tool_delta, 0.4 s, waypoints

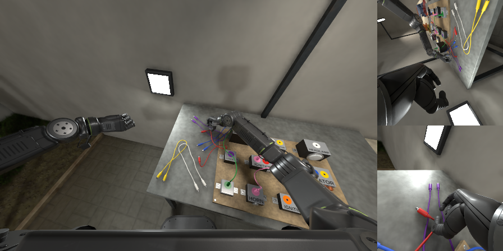R 126 604 485, -26 96 -8, -28 0 96, 7, tips 15 25 91, 15 54 92, 5 37 62, -9 34 55, -18 33 50. L -258 402 361, 13 50 86, -99 0 15, 7, tips 14 -26 91, 15 -53 92, 5 -37 62, -8 -34 56, -18 -33 50. Base. Head 0 50. Camera 622, 0 77 64, 100 0 0

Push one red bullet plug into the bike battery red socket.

R520499526497508508500t500500500i500501500m500500500r500500500l500500499 L500500500500500500501t500500500i500500500m500500500r500500500l500500500 E499500
